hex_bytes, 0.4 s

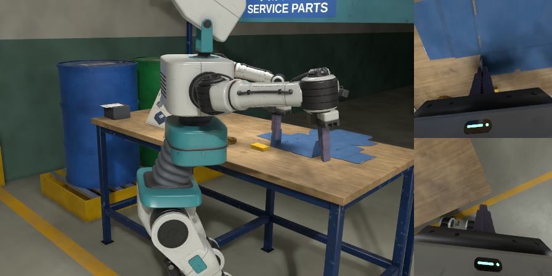R 386 412 1293, 17 98 4, 21 0 -98, 0. L 320 504 1878, -1 100 0, 64 0 -77, 2. Base. Camera 542, 0 26 96, 100 -1 0

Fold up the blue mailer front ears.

800800800800800800FFF871B797FD7F0805ACEFFE800800800
